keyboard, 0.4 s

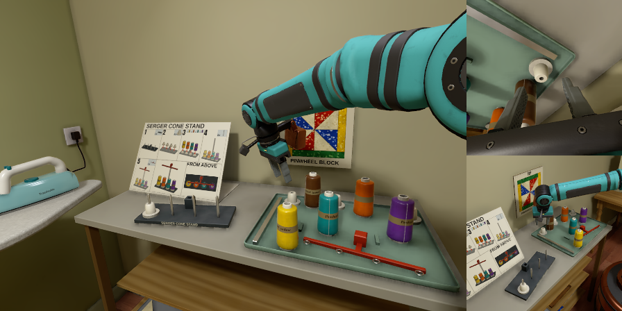R 141 274 756, 31 94 12, -36 0 93, 52. Camera 379, -2 25 97, 100 6 0

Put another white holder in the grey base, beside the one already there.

> d13 f19 w1 e1
